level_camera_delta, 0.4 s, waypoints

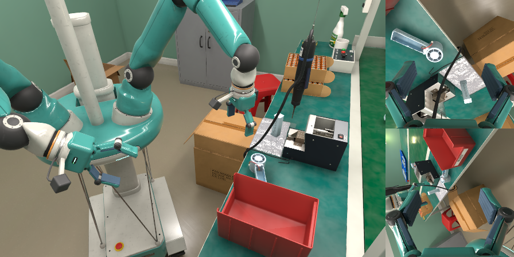R -174 412 399, 81 58 10, -57 81 -14, 87. L 125 490 649, 0 100 9, -40 -8 91, 96. Camera 696, -3 61 79, 100 5 0

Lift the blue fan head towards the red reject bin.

R525546478507503463492 L534558493503435493482
